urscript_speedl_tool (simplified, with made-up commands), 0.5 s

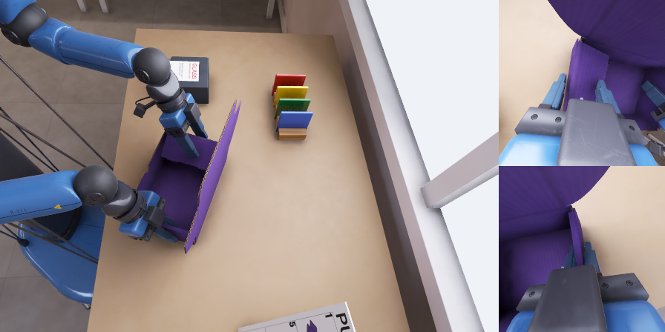R -118 742 212, 54 83 -15, -27 0 -96, 13. L -75 697 434, 38 88 -28, -26 -19 -95, 58. Base. Camera 769, 7 88 47, 100 -8 0

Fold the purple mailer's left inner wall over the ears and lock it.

right: speedl(in_tool([0.000, 0.000, 0.000, 0.00, 0.00, 0.00]), a=5)
right: rq_move(255)
left: speedl(in_tool([-0.005, -0.038, 0.068, 0.29, 0.27, 0.16]), a=5)
left: rq_move(204)
set_base([0.000, 0.000, 0.000])
